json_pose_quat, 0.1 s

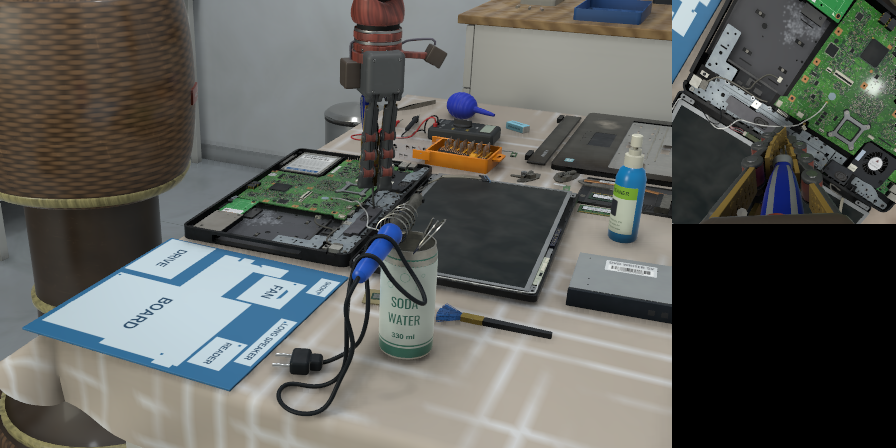R 495 -347 71, -1 0 -100, -21 98 0, 11. Base. Camera 416 -1443 457, 2 92 -39, 100 -2 1
{"arm": {"position": [0.495, -0.347, 0.071], "rotation": [0.002, 0.106, -0.994, -0.001], "gripper": 0.011}, "base": [0.000, 0.000, 0.000]}

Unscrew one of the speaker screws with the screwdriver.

{"arm": {"position": [0.494, -0.348, 0.069], "rotation": [0.003, 0.359, -0.933, -0.001], "gripper": 0.001}}
